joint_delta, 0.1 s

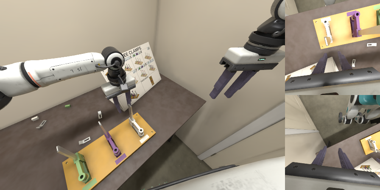R joints 106 80 -80 119 -74 111 -129, 339 -371 1068, 0 0 -100, 15 99 0, 50. L joints 92 12 -93 83 -87 88 -86, 467 5 930, -2 -1 -100, -38 92 0, 46. Torso joints 366. Base. Camera 149 -18 1336, 68 -15 -72, -22 -97 0

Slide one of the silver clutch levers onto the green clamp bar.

R500500500500500500501500 L493564493506487496397500 B500500500
